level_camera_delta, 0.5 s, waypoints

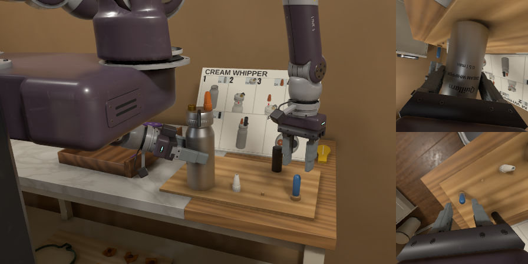R 231 336 720, -1 100 0, -75 -1 66, 46. L -4 340 806, 93 34 16, -17 0 99, 76. Base. Camera 447, -1 33 94, 100 2 0

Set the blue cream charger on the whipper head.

R502510500500494499500 L500500500500500499490 B500500500
